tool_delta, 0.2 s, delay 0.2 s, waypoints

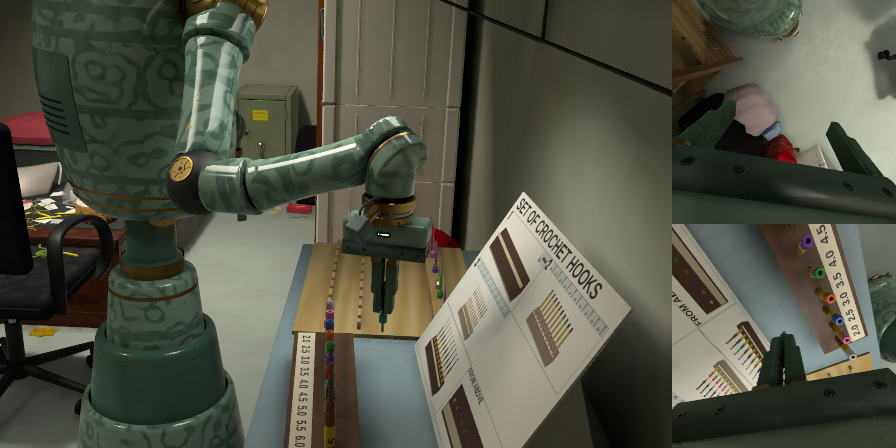R 75 420 945, 0 100 1, -96 0 27, 4. L -247 546 1762, 0 100 0, -62 0 78, 110. Base. Camera 566, 1 31 95, 100 -2 0

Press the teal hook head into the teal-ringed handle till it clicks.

R621522488500501505496 L500500500 B500500501
